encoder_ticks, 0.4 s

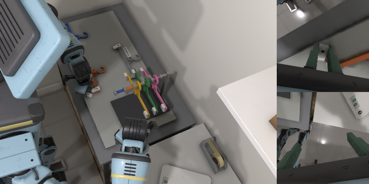R joints 91 64 -62 124 94 -106 34, 376 -301 1081, 0 1 -100, 43 -91 -1, 110. L joints 80 40 -100 116 60 -76 -138, 346 155 808, 1 0 -100, 64 77 0, 20. Torso joints 487. Base. Camera 188 -583 2072, 28 43 -86, 90 -42 8
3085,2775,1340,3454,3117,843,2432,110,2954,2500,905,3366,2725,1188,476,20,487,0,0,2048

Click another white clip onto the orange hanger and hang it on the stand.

3085,2774,1340,3455,3117,843,2432,110,2989,2536,952,3426,2778,1133,570,0,487,0,0,2048
